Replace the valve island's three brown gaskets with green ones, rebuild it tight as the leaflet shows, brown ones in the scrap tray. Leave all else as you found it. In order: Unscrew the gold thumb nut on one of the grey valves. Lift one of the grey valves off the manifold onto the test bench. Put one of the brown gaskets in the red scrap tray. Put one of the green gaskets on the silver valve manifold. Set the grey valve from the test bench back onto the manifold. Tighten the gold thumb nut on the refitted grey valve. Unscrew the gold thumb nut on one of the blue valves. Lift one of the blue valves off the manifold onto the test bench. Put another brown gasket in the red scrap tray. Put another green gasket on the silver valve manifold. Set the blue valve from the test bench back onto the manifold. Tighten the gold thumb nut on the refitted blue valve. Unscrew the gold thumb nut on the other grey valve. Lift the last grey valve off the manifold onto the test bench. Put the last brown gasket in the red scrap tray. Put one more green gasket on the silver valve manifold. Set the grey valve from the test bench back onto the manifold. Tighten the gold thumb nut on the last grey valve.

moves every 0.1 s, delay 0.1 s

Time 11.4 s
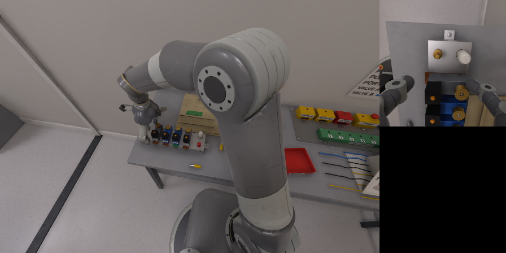C556 R455661352500600500516500599087t500440676i530625657m500550678r470625657e516541295

R522499483m500507500
R504500479
R488500483
R479500492
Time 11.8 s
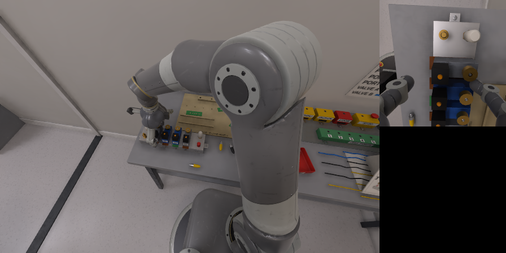C556 R461661347500600500517500599095t500440676i530625657m500558678r470625657e521537291

R474500497
R474500491m500490500
R482500486m500483501
R490500501m500479501
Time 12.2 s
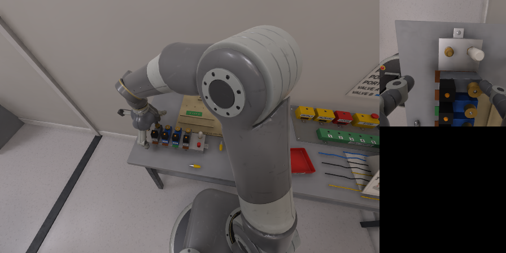C556 R453661344500600500517500599109t500440676i530625657m500572676r470625657e517538291

R499501522m500478501
R514501530m500491500
R528500521m500502500
R530498499m500506500
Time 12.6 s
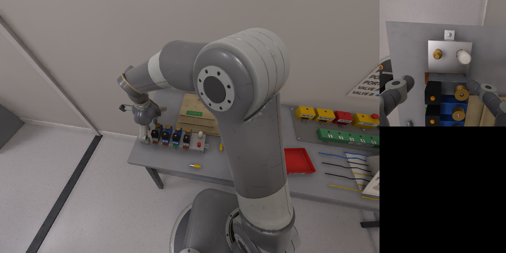C556 R455662352500600499516500599087t500440676i530625657m500550678r470625657e516541295

R522499482m500506500
R504500479
R488500484m500502500
R479501492
